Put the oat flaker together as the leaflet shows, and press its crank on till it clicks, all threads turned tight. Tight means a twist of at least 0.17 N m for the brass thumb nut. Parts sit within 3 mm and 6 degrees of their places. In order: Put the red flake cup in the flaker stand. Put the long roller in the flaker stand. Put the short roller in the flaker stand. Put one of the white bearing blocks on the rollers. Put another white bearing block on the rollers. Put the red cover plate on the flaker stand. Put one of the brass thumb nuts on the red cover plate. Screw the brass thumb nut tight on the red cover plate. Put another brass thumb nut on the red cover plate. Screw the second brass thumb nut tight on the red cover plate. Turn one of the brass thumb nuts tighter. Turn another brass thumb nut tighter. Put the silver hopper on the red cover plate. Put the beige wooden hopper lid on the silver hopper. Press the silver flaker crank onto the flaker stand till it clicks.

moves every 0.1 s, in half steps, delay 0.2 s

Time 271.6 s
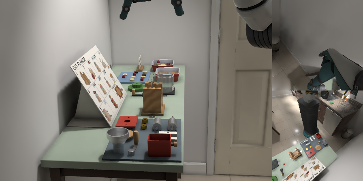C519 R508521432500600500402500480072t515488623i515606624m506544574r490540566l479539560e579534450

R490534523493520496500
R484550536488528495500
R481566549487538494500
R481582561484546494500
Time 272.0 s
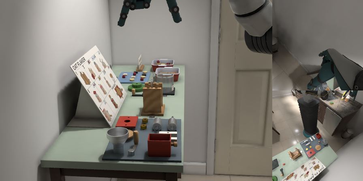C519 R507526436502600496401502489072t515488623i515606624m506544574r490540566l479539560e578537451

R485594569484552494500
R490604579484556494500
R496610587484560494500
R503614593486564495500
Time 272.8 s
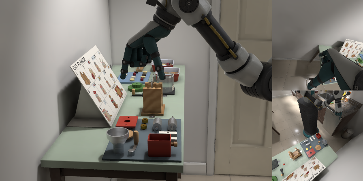C519 R503566466496597474420512558072t515488623i515606624m506544574r490540566l479539560e581569464

R541582589498554506500
R542568582499550507500
R542554571502542507500
R540542561502536507500
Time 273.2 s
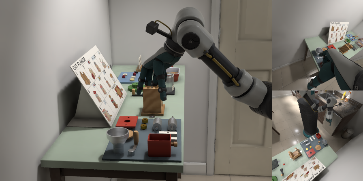C519 R509584485482595475448512585072t515488623i515606624m506544574r490540566l479539560e590587473

R533532547502528507500
R526522534503520505500
R517512520503512503500
R509502508502506501500
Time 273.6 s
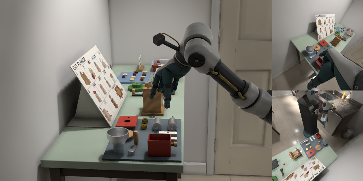C519 R516593497472594481469509594072t515488623i515606624m506544574r490540566l479539560e598596480

hold
hold
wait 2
R505494497
R505492497
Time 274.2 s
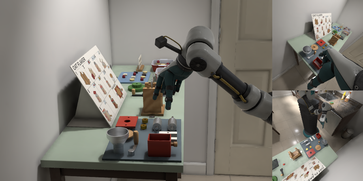C519 R517594499470594483472508596072t515488623i515606624m506544574r490540566l479539560e600598481

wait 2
R503496497
hold
R503498500t500504501i500496501
R508512509500506503500t500512502i500489502
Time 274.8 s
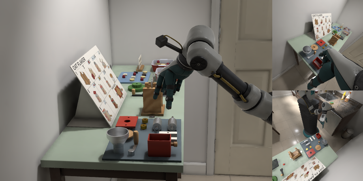C519 R517594499470594483472508596072t515488623i515606624m506544574r490540566l479539560e600598481

R513528525502512507500t500512501i500486501
R521548540505520510500t500505501i500495501
R525562551505526512500t500519501i500481501m500500498r500500498l500500498
R527572558505530515500t500503500i500497500m501500500r499500500l501500500
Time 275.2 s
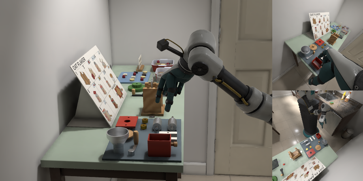C519 R519599503466593487479506598054t515499625i515593626m506544574r490540566l479539560e605601484

R525572559505530515500t500498499i500501499m500500501r500500501
R525570556507530514500t500496499i500506499m500500501r500500501l500500501
R523566552505528512500t501515499i501484499m500500499r500500498l500500499
R521554543504522511500t500501500i500500499m500499500r500500499l500499500
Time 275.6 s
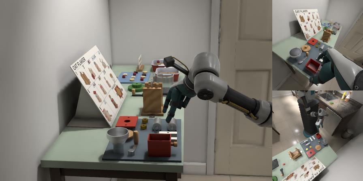C519 R523612514456590496496502600048t515503625i515589626m506544574r490540566l479539560e614607490

R516540533503516508500m500500501l501500500
R510522516503510505500i499510500m500500501r500500501l500500501
Rt500497499
R501498498
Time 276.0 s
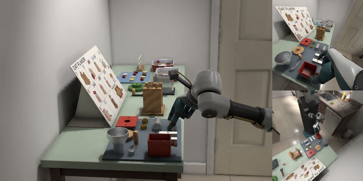C519 R526622523451587505510500599045t515506625i515587625m506543575r490540565l479539559e622610496

hold
hold
hold
R498520496
R494542495498500499500
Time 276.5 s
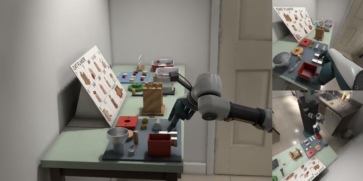C519 R526623523450586506511500599047t515504624i515590626m506543575r490540566l478539560e622611497

R492558493
R493552496
R495546496
R500534497
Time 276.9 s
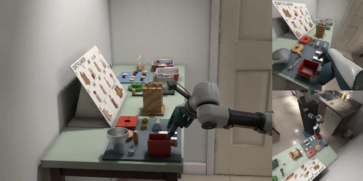C519 R525633522451587505511500599047t515504624i515590626m506543575r490540566l478539560e623611496

R503518497
hold
hold
Rt499506500i500496500
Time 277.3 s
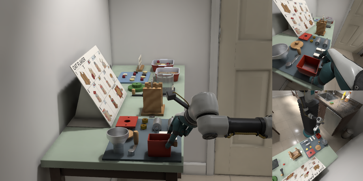C519 R524638522451587505511500599047t515504624i515590626m506543575r490540566l478539560e624611496

hold
Rt500506500i500496500
Rt500505500i500496500
Rt500504500i500496500
Rt500504500i500496500
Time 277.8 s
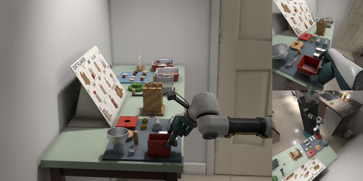C519 R524638522451587505511500599039t515510624i515585626m506543575r490540566l478539560e624611496

Rt500503500i500495500
Rt500499500i500499500
Rt501508499i501492499m500500498r500500499l500500499
Rt501517498i501484498m500500497r500500497l501500497
Rt501522497i502479497m500500497
Ri502480497m500500497r500500497l501501497
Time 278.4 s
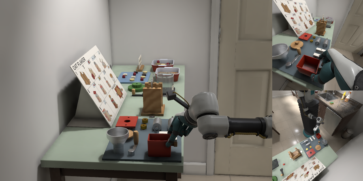C519 R524638522451587505511500599033t515514624i515580625m506544573r490540565l479539559e624611496

Rt502523496i503477496m500500497r500500497l501501497
Rm500500497r500500497
Rm500500497r500500497l500500498
hold
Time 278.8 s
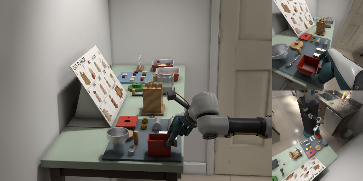C519 R524638522451587505511500599032t515515624i516580625m506544570r490540561l479540555e624611496

Rm500500497r500501497l500500498
hold
R498498499m500500497l500501498
hold
Rm500501498r499501499l500501499
hold
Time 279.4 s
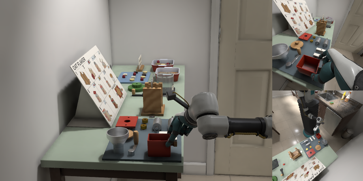C519 R524638522451587505511500599032t515515624i516580625m506544564r490541557l479540552e624611496

hold
R501474498r500502499l500501499
R504448498
R506414502
R509400511501500498500
R503402542504498495500
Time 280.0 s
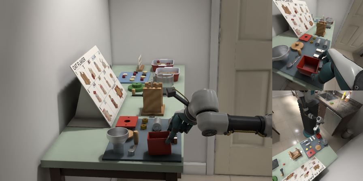C519 R524634522451587505511500599032t515515624i516580625m506545563r490543556l478542551e623611496

R496420574505496494500
R501434596508498494500
R514444603511502494500
R531452604512508495500
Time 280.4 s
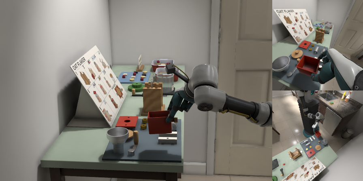C519 R525616530452588506510498599032t515515624i516580625m506545563r490543556l478542550e618609504

R542458601513512498500
R553464597516514500500
R559468594519516503500
R566472592522518506500
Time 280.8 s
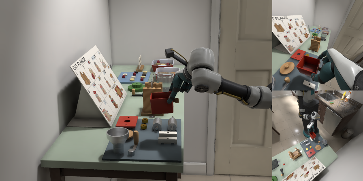C519 R529607551456589514514491599032t515515624i516580625m506545563r490543556l478542550e619603525

R568478589525516508500
R565490584526512512500
R560500577525506517500
R547522571520500517500
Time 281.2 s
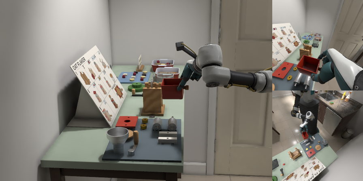C519 R542602570455584531525478594032t515515624i516580625m506545563r490543556l478542550e631594548

R530552569511490515500t503523496i501478496
R516576570499486510500e510366570
R503588572489484506500e492388549
R497586577480488501500e486428525
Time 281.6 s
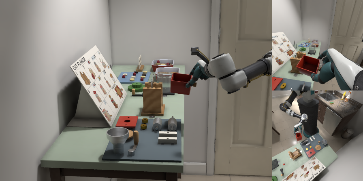C519 R551607586447574542528469591032t515515624i515580625m506545563r490543556l478542550e644571568

R493582584474490499500e492468509
R492570591474490499500
R492556597472492502500
R495542594473492503500
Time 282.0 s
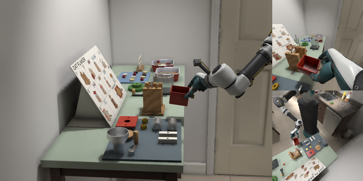C519 R551624601441576528520479596032t516515624i514580625m506545563r490543556l478542550e643555575

R495524578478494504500
R498512551485496505500
R499500523
hold
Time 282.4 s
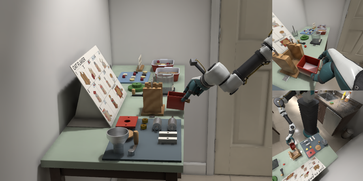C519 R550634619439578511514497599032t516515624i514580625m506545563r490543556l478542550e644558574

hold
Rt501523495
hold
R496494499503500497500
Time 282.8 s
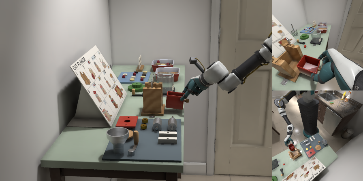C519 R549635622438578508514501599032t516515624i514580625m506545563r490543556l478542550e644559574

R489496498502498491500
R481498497502496486500
R477500496502496486500
R476500497501496490500t500522496i503477496
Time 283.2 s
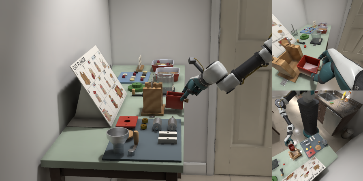C519 R548635622439579509513499599032t516515624i514580625m506545563r490543556l478542550e644562573

R479498497
R480496498
R482496500
R484496500
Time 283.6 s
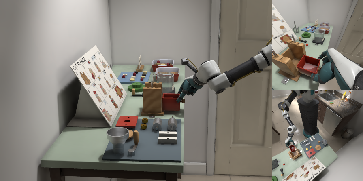C519 R543636622445583507510498599032t514515624i515580625m506545563r490543556l478542550e640571568

R487496497t505522496
hold
Rt509522496
hold
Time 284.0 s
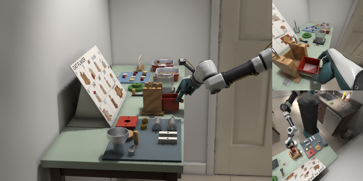C519 R542636623445583507511498599032t510516624i515580625m506545563r490543556l478542550e638574566

R494496495
R502496494502500501500
R514494493t510522496i502477496
R522494493
R527492494
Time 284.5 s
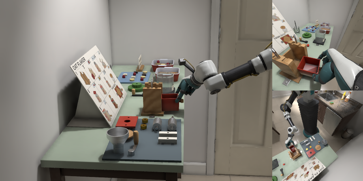C519 R542636623445583508510498599032t512516624i515580625m506545563r490543556l478542550e639572567

R521494494
Rt500522496
hold
hold
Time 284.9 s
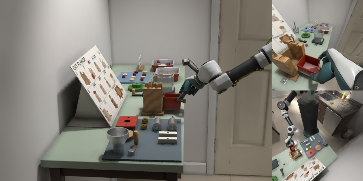C519 R546636622445583508510497599032t518515624i515580625m506545563r490543556l478542550e642566571

hold
R496496499500498497500
R490496499500496494500
R484496500t499522496
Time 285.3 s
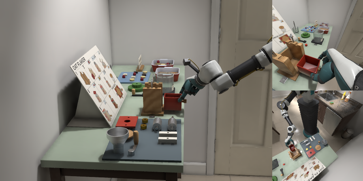C519 R546636622445583508511498599032t517515624i515580625m506545563r490543556l478542550e642566571

R483496498
R482496500
R483496498
R486496498503500500500
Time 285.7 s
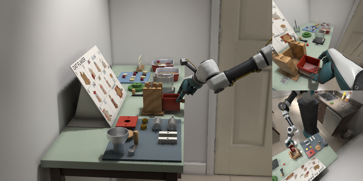C519 R544636622447585507509498600032t516515624i515580625m506545563r490543556l478542550e640570569

Rt506522496
R494496495
hold
hold
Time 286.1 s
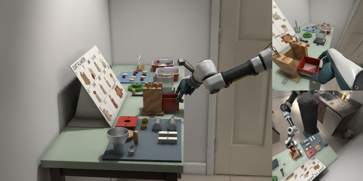C519 R542636623447585507509497600032t511516624i515581625m506545563r490543556l478542550e638574566

R507494495
R517494493
R525494493
R528494492
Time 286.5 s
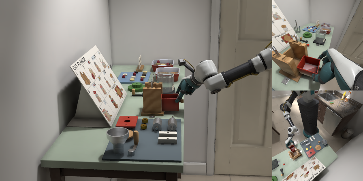C519 R543636623447585507509497600032t513515624i515580625m506545563r490543556l478542550e639573567

R521494494
hold
hold
hold
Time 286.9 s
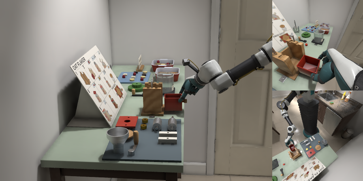C519 R547636622447585508509497600032t516515624i515580625m506545563r490543556l478542550e642566571

R493494499499504502500
R486494501497508503500
R482496503
R482498500499502502500
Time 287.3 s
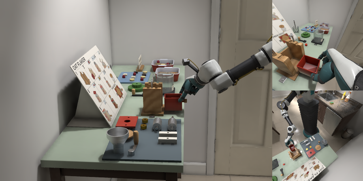C519 R545636622446584508511498599032t516515624i515580625m506545563r490543556l478542550e641568570

R482496500
R480496498
hold
hold
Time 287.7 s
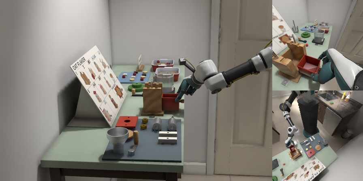C519 R543636623446584508513499599032t514515624i513580625m506545563r490543556l478542550e638573567

hold
R501494498
R512494495
R522492496
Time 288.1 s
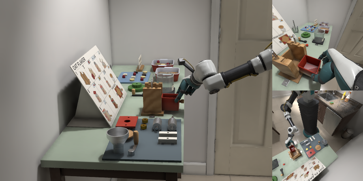C519 R543636623446584508513499599033t515515624i513580625m506545563r490543556l478542550e638574566

R525494493500500500500t501523496
R519494493
R511494494
hold
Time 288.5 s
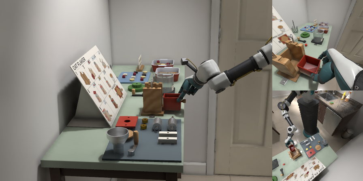C519 R546636622446584508513499599032t516515624i515580625m506545563r490543556l478542550e641568570

hold
hold
R493496496499496502500
R486496495500494503500
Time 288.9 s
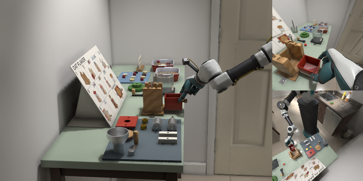C519 R546636622446584508513499599032t515515624i515580625m506545563r490543556l478542550e642566571

R481496497500496503500
R480498498
R480496501
R483498498
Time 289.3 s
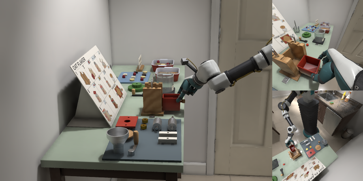C519 R544636622445583506510499600032t515515624i515580625m506545563r490543556l478542550e641569569

R489496498
hold
hold
hold
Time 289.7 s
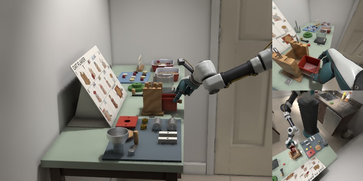C519 R540636622445583506510499599032t515515624i515580625m506545563r490543556l478542550e638574566

R483496501
R465496504t500523495
R452496503
R453498502
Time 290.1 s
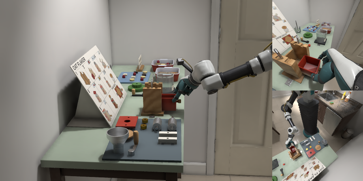C519 R538636623445583506510499599032t515515624i515580625m506545563r490543556l478542550e637575565

R462498501
R474498499t502517498i502483498
R489496498t501506500i501494500
Rt500499500i500501500
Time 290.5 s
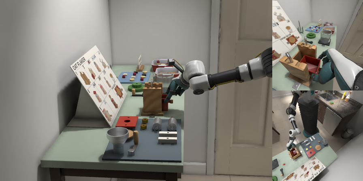C519 R530637624445583506510499600032t514515624i515580625m506545563r490543556l478542550e626582558

Rt499497500i500503500
Rt499495500i500504500
Rt500492500i500506500m500499505r500498504l501498504
Rt501495500i500503500m500498507l500499503
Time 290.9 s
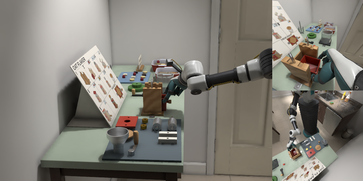C519 R529637624445583506510499599038t514512624i515584625m506545563r490543556l478542550e623583556

Rm500499507r500498507l501498505
R504496498t501500500i500499500m500500506r500500504l500499503
R523500498r500500504
R543504500l500500502
